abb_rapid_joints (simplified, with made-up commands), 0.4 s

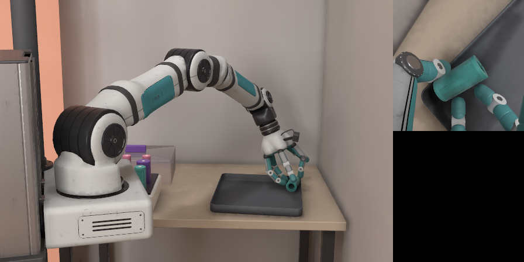R joints -42 67 47 152 -62 89, 686 430 40, 35 -24 -90, -75 51 -43, 41, tips 0 -28 147, 113 -37 129, 17 23 147, -17 23 147, -113 -36 129. Torso joints 633. Base. Camera -9 -1116 554, 24 95 -22, 97 -25 0
MoveAbsJ [-42.3,67.0,47.4,152.0,-62.2,89.2], v10, fine, tool0;
g_MoveTo 40.6;
Set_thumb [0.0,-28.3,146.5];
Set_index [112.9,-36.9,129.1];
Set_middle [16.6,22.8,146.7];
Set_ring [-16.8,22.8,146.9];
Set_little [-113.0,-36.5,129.1];
Set_torso [632.6];
Set_base [0.0,0.0,0.0];

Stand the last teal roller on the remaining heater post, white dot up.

MoveAbsJ [-42.3,67.9,47.3,151.8,-61.5,89.7], v30, fine, tool0;
g_MoveTo 40.2;
Set_thumb [0.0,-28.3,147.0];
Set_index [113.1,-37.0,128.9];
Set_middle [16.9,23.1,146.4];
Set_ring [-16.6,23.0,146.6];
Set_little [-113.0,-36.2,128.7];
Set_base [-0.1,0.0,0.0];
